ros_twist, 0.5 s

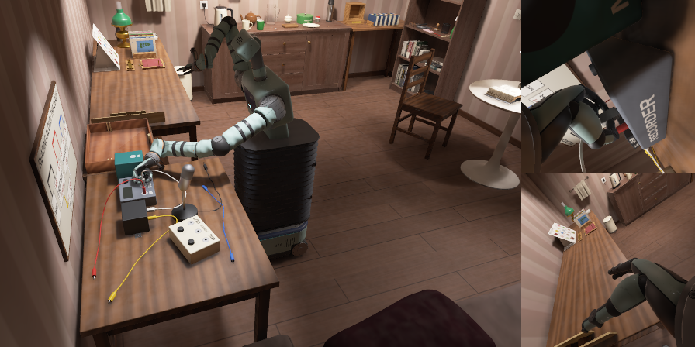R 421 -363 297, 88 -33 -36, -46 -80 -40, 81, tips 13 -10 103, 18 89 104, 3 90 105. L 717 345 68, 0 94 -33, -100 -2 -5, 5, tips 12 -27 90, 15 -51 92, 5 -38 53. Base. Camera 719 1730 998, -30 -78 -55, -94 33 4

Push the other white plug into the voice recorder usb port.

right_twist: {linear: {x: 0.002, y: 0.000, z: -0.001}, angular: {x: 0.00, y: 0.00, z: 0.00}}
right_gripper: {position: 0.081}
right_thumb: {thumb_x: 0.000, thumb_y: 0.000, thumb_z: 0.000}
right_index: {index_x: 0.000, index_y: 0.000, index_z: 0.000}
right_middle: {middle_x: 0.000, middle_y: 0.000, middle_z: 0.000}
left_twist: {linear: {x: -0.003, y: 0.000, z: -0.018}, angular: {x: 0.00, y: 0.00, z: 0.00}}
left_gripper: {position: 0.000}
left_thumb: {thumb_x: 0.000, thumb_y: 0.000, thumb_z: 0.000}
left_index: {index_x: 0.000, index_y: 0.000, index_z: 0.000}
left_middle: {middle_x: 0.000, middle_y: 0.000, middle_z: 0.000}
cmd_vel: {linear: {x: 0.000, y: 0.000}, angular: {z: 0.000}}
